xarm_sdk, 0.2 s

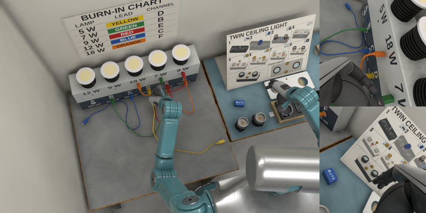R 443 -271 154, -8 0 -100, 100 0 -8, 96, tips 15 -12 123, 21 106 124, 4 106 125. L 629 192 162, 79 -45 -41, -5 -72 69, 4, tips 16 -36 124, 15 -65 126, 6 -45 63. Base. Camera 63 342 1445, 35 -9 -93, -27 -96 -1
right.set_servo_cartesian([442.9, -270.6, 153.8, -175.6, -0.2, 90.0])
right.set_gripper_position(850)
right.move_thumb(15.0, -12.0, 123.1)
right.move_index(21.2, 105.6, 124.3)
right.move_middle(4.0, 106.3, 125.3)
left.set_servo_cartesian([629.0, 191.8, 161.8, 120.7, -36.7, 40.9])
left.set_gripper_position(39)
left.move_thumb(15.8, -35.7, 124.1)
left.move_index(15.3, -65.1, 125.7)
left.move_middle(6.3, -45.1, 62.6)
base.move(0.0, 0.0, 0.0)

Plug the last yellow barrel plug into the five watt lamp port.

right.set_servo_cartesian([443.2, -270.6, 153.5, -175.6, -0.1, 90.0])
left.set_servo_cartesian([596.7, 192.9, 171.0, 121.8, -41.1, 32.2])
left.set_gripper_position(158)
left.move_thumb(15.9, -24.7, 124.1)
left.move_index(15.3, -71.1, 125.7)
left.move_middle(6.3, -44.1, 66.6)
base.move(-0.2, 0.0, 0.0)
